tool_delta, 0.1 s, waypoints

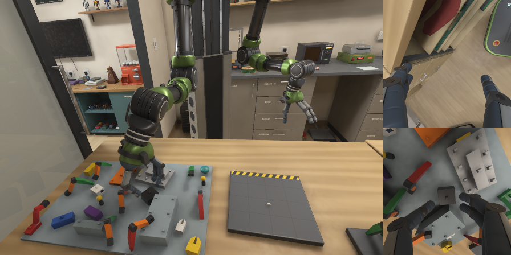R -161 397 393, 3 100 2, 69 -3 73, 46, tips 0 -32 145, 12 31 147, -12 31 147. L 473 444 803, 19 91 -37, -40 42 81, 126, tips 0 75 145, 12 -74 147, -12 -74 147. Base. Camera 1312, -4 48 87, 100 8 0

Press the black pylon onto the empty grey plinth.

R500500500501501501501t500500500i500500500m500500500 L500500500 B500501500
